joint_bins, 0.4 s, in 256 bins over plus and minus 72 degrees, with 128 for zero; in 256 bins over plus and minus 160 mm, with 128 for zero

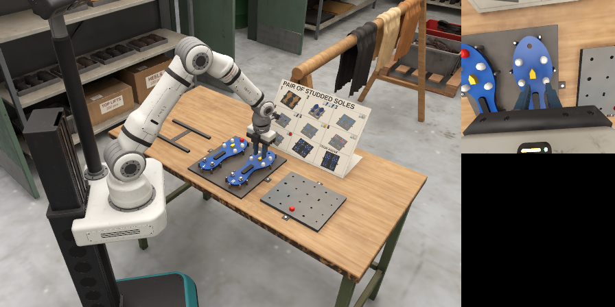R joints -20 36 103 1 40 -20, 565 189 70, 0 1 -100, 64 -77 -1, 30. Torso joints 552. Base. Camera 228 -1059 1022, 14 79 -59, 99 -17 0

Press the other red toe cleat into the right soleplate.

148 128 129 128 128 108 70 128 128 128 128
